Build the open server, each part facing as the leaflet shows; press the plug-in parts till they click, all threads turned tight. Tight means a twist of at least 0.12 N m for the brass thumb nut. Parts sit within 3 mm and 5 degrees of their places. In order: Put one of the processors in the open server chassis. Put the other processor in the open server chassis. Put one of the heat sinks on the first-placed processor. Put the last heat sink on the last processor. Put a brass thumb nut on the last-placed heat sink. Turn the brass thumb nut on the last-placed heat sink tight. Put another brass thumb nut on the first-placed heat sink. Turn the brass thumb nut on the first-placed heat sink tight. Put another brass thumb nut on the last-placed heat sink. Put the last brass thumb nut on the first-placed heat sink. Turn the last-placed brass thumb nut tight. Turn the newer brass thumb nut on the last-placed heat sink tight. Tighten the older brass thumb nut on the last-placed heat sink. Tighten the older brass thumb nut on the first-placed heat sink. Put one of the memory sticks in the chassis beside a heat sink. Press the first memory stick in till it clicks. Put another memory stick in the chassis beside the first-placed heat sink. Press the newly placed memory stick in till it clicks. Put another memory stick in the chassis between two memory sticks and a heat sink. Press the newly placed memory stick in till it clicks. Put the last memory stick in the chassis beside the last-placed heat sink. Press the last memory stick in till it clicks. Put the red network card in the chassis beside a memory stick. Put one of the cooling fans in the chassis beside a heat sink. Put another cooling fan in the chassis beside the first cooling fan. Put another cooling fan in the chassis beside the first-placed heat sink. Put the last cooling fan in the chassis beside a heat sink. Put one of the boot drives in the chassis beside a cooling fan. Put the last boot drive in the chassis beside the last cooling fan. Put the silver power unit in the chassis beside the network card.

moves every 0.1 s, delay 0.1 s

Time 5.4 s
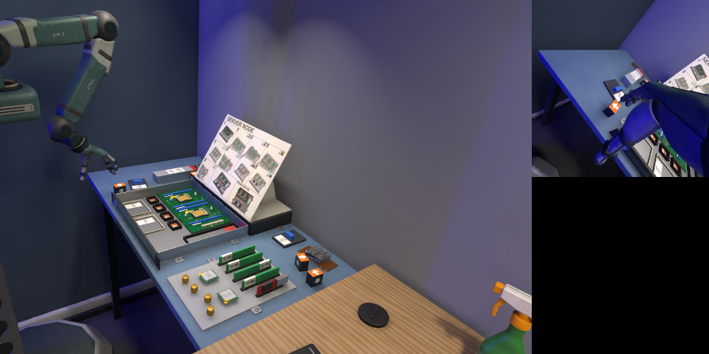C524 R356647559500600500562500578096t515488623i521606624m504606625e369518569

hold
Rm500498500
Ri498500500m500481499
Ri496500500m500456485
Ri495500500m501446462
Rm502460457
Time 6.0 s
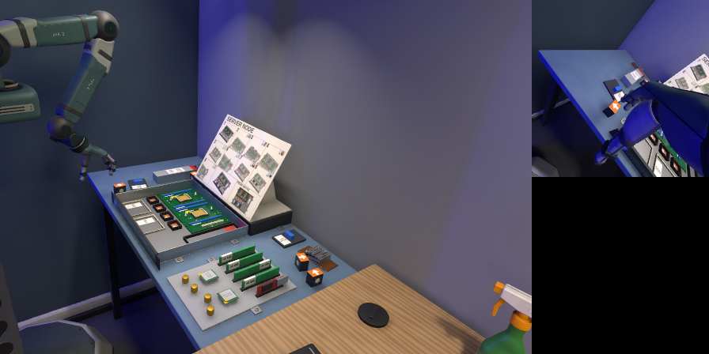C524 R356647559500600500562500578080t515488623i517606624m505560608e369518569

Ri498500500m502484470
Rm501496488
Rm500499494
Rt500501500i500499500m500500495
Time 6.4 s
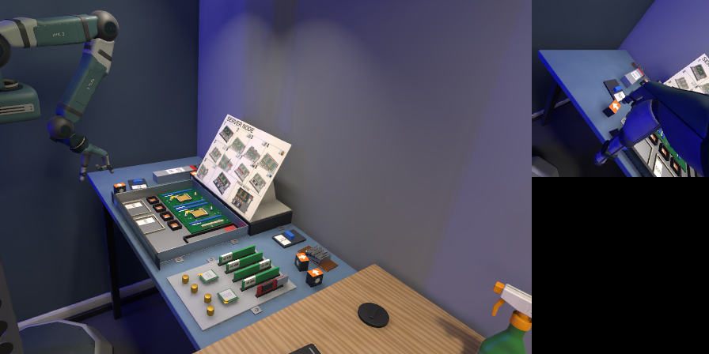C524 R356647559500600500562500578072t515488623i516605624m506544579e369518569

R508498496500504500500t500512501i500489501
R520494491501510501500t500513501i500487501
R530490486501515501500t500513499i500486495
R536488484501517501500t500511493i500486487
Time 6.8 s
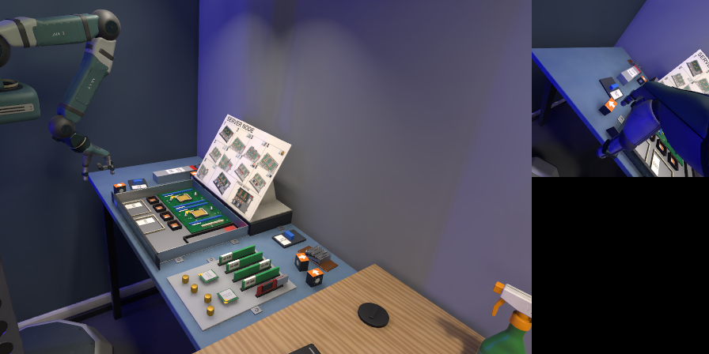C524 R361646557499600501570500572054t515500624i516593625m506544574e375515562

R539488482501518501500t500513485i500487484
R541487481501518500500t501510485i501490489
R543486480502518500500t501511489i500497495
R546486479502518500500t500504495i500498498
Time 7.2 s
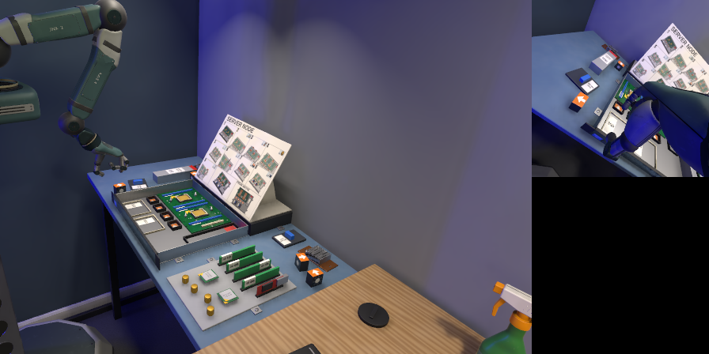C524 R378640549498600504586500551030t516515609i516576609m506544574e385505546

R547486478502517501500t500502498i500497499
R547485477501517501500t500501499i500498499
R547485476502516500500t500507499i501493498m500500498
R547485476502515500500t500502500i500497500m500499500
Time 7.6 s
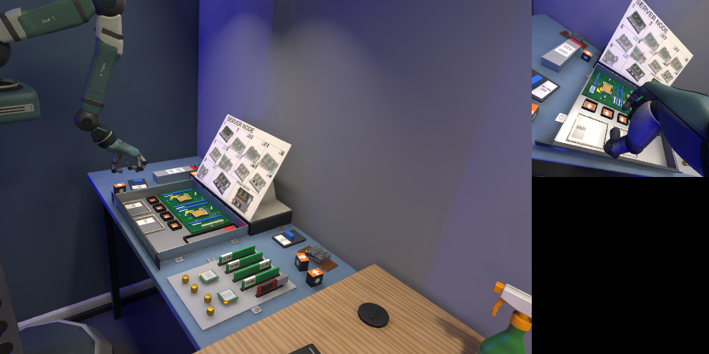C524 R397634540498600507596500527024t516519606i517573607m506544574e388495529

R548485477502513500500t501507499i501493499m500500498
R547485477502512500500t500498500i499503501m500500501
R547485477502512500500
R547485477502511500500t500497501
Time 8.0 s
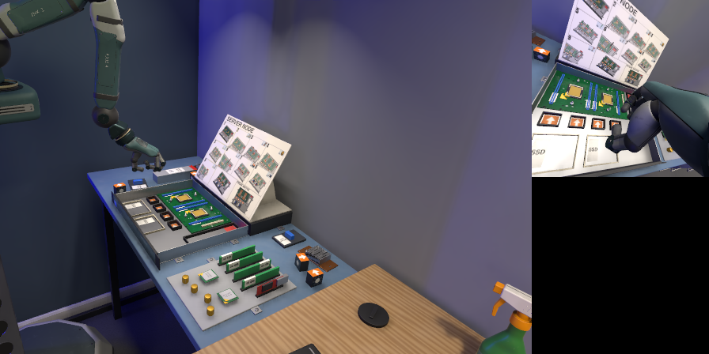C524 R417628530499599511600500508019t517523606i517570607m506544573e387487517

R547485477502511500500
R547485477502510500500
R546485477502509500500
R546485477502509499500
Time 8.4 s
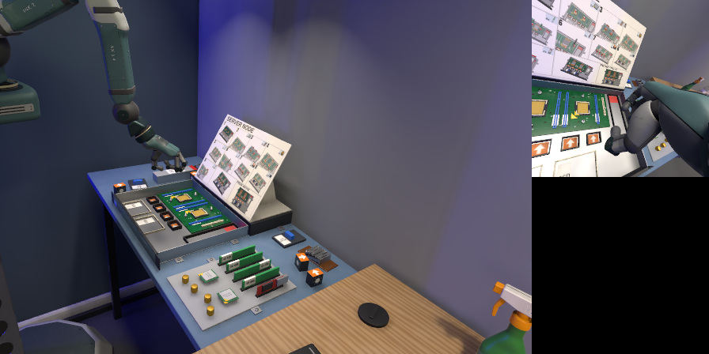C524 R437622521501599514600500492022t517521606i517573607m506544574e386484509

R547485476502508499500
R547485477502508500500
R542486479502507500500
R536488482501506499500
